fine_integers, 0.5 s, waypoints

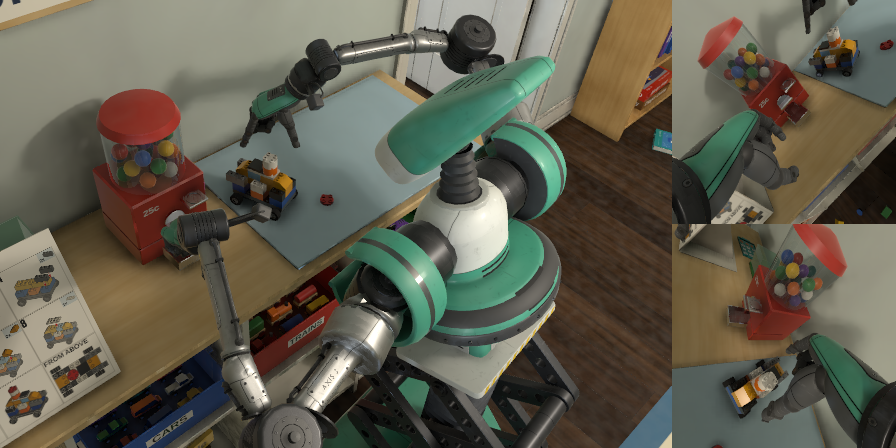R 531 20 187, 0 0 -100, 71 71 0, 66, tips 15 -8 124, 15 102 125, 7 43 74, -10 40 65, -21 39 59. L 394 334 178, 0 -1 -100, -93 38 0, 29, tips 15 -17 124, 15 -77 125, 6 -44 74, -10 -41 66, -22 -39 60. Base. Camera -280 829 1140, 42 -55 -72, -75 -66 6
53142,2046,18697,12040,29004,-9,6601,1509,-825,12419,1514,10219,12488,664,4333,7423,-983,3993,6477,-2104,3872,5873,39364,33376,17791,17493,-26065,75,2894,1461,-1661,12421,1493,-7735,12545,610,-4374,7389,-1012,-4053,6566,-2159,-3926,5976,0,0,0

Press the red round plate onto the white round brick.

52276,1048,19553,12171,28953,-11,6047,1504,-423,12500,1536,9275,12561,666,4339,7365,-987,3999,6533,-2060,3880,5970,39367,33368,17783,17492,-26065,73,2923,1469,-1670,12422,1496,-7665,12542,662,-4317,7434,-1014,-4057,6580,-2096,-3953,5934,-8,-13,0
